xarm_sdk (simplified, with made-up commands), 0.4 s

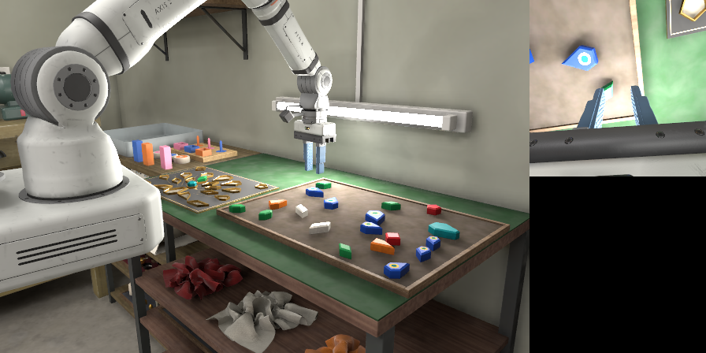R 662 125 66, 0 0 -100, -4 100 0, 33. Base. Camera -53 -733 355, 53 81 -27, 83 -55 -3
arm.set_servo_cartesian([661.8, 124.9, 66.2, -180.0, 0.0, -177.6])
arm.set_gripper_position(258)
base.move(0.0, 0.0, 0.0)

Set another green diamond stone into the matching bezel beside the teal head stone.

arm.set_servo_cartesian([677.8, 105.6, 54.8, -179.9, 0.1, -184.3])
base.move(0.1, 0.0, 0.0)
